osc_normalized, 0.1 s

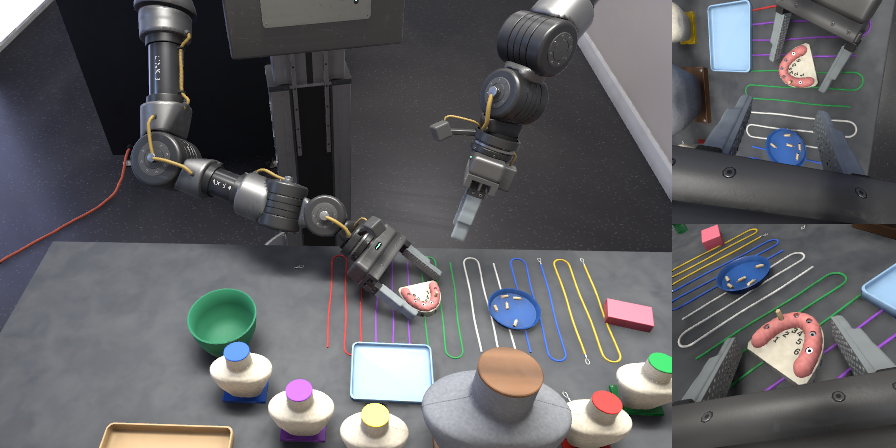R 615 98 19, 59 69 -43, 76 -65 0, 89. L 600 154 151, 30 -36 -88, -82 37 -43, 60. Camera 1187 -133 759, -71 11 -69, 17 99 -2

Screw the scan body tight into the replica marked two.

[-0.019, -0.020, 0.051, -0.020, 0.017, -0.001, -0.69, 0.000, 0.000, 0.000, 0.000, 0.000, 0.000, -0.10]
